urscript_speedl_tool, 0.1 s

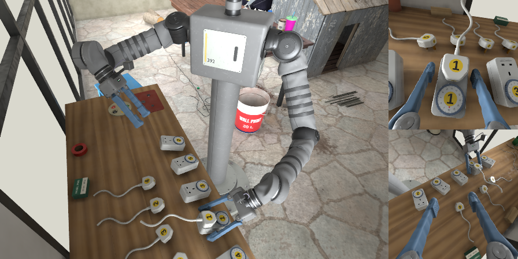R -185 521 601, 57 77 -28, -7 -30 -95, 72. L 43 770 343, -83 52 -21, -25 0 97, 86. Camera 1611, 0 69 72, 100 0 0

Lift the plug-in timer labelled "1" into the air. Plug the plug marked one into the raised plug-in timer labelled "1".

speedl(in_tool([0.000, 0.000, 0.000, 0.00, 0.00, 0.00]), a=5) # right
rq_move(106) # right
speedl(in_tool([0.108, -0.005, -0.180, 0.00, 0.00, 0.00]), a=5) # left
rq_move(79) # left
